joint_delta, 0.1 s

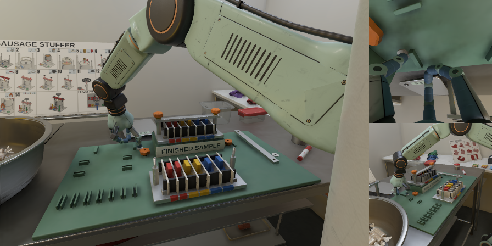R joints -24 50 66 -29 45 2, 650 218 896, 34 -17 -93, 74 65 15, 31, tips 0 -59 147, 5 -2 139, -5 -2 139. Torso joints 275. Base. Camera -62 267 1225, 86 -36 -35, -38 -92 2

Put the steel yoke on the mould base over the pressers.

R493486530490488519503t500500500i487498493m512499493 B500500500
